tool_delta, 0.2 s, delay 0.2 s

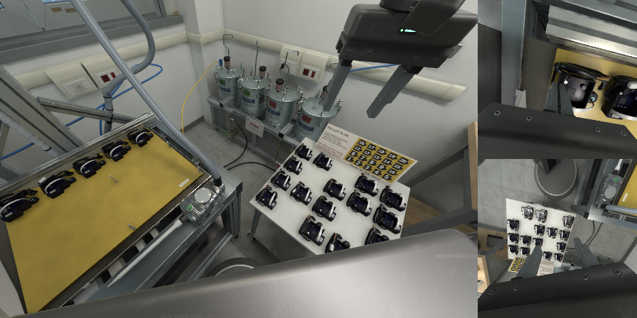R 190 154 240, 0 100 0, -96 0 27, 62. L -840 554 207, -6 100 6, 65 0 76, 2. Base. Head -9 51. Camera 1463, 0 78 63, 100 0 0

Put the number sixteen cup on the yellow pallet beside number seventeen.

R500499500500500500500 L500503510500501500498 B500500500 E499500
